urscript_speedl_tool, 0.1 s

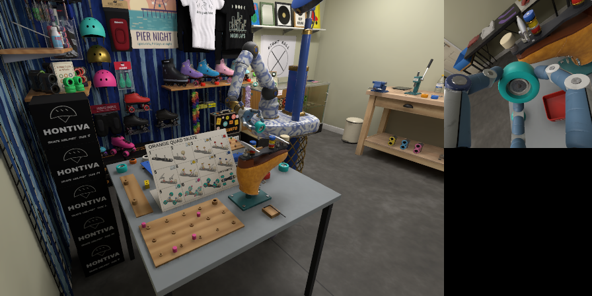R 191 382 1159, 54 31 -78, -51 86 0, 52, tips 0 -31 147, 29 17 146, -31 19 146. Base. Camera 1424, 0 40 92, 100 0 0

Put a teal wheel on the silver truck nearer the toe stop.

speedl(in_tool([0.033, 0.025, 0.111, 0.79, 0.22, 1.13]), a=5)
rq_move(189)
set_thumb([0.000, 0.000, 0.000])
set_index([0.000, 0.000, 0.000])
set_middle([0.000, 0.000, 0.000])
set_base([0.000, 0.000, 0.00])
